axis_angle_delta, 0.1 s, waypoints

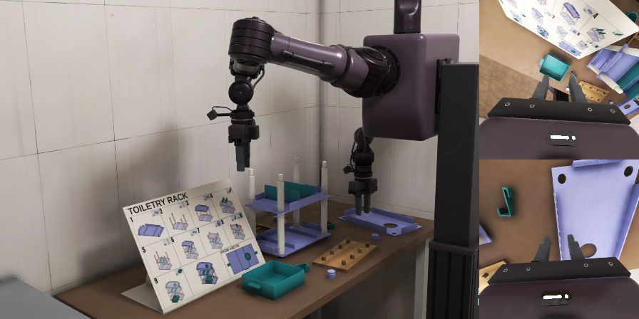R 350 -371 62, 0 0 -100, -27 -96 1, 34. L 415 268 352, 0 0 -100, 34 -94 0, 40. Base. Camera -526 1471 685, 61 -77 -20, -79 -62 -3

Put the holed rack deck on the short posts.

right position: 0.1 0.1 -3.7; rotation: 0.11 -0.09 0.99 0.4
left position: 0.0 0.0 0.0; rotation: -0.95 -0.29 -0.07 0.1
base: 0.0 0.0 0.0
